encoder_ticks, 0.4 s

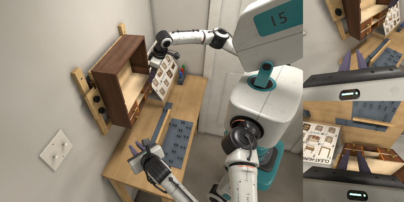R joints 109 0 -85 58 90 -89 -138, 586 51 371, 33 10 -94, -30 96 0, 32. L joints 107 120 -98 130 100 -44 -15, 416 408 309, 79 -30 -53, -36 -93 0, 22. Torso joints 396. Base. Camera 13 678 1040, 49 -51 -70, -79 -60 -11
3285,2044,1086,2707,3069,1032,478,32,3270,3417,932,3530,3191,1547,1879,22,396,0,0,2048

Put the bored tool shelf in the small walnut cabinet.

3292,2054,1105,2759,3085,1001,608,32,3270,3416,932,3530,3191,1547,1879,22,396,0,0,2048
